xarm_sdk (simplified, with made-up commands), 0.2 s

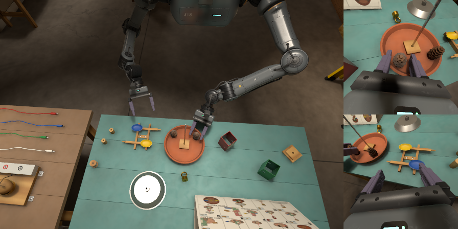R 454 -274 89, 77 28 -57, 34 -94 0, 94. L 551 6 48, 74 -32 -59, -40 -92 -1, 48. Base. Camera 953 -59 995, -47 -7 -88, -9 100 -3
right.set_servo_cartesian([453.7, -274.1, 89.1, -180.0, -55.1, 19.9])
right.set_gripper_position(850)
left.set_servo_cartesian([551.5, 6.2, 47.9, -179.4, -54.0, -23.8])
left.set_gripper_position(437)
base.move(0.0, 0.0, 0.0)

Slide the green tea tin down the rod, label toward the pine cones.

right.set_servo_cartesian([453.8, -273.4, 89.1, -179.9, -55.0, 19.8])
left.set_servo_cartesian([545.6, 12.6, 70.4, -179.3, -54.0, -23.8])
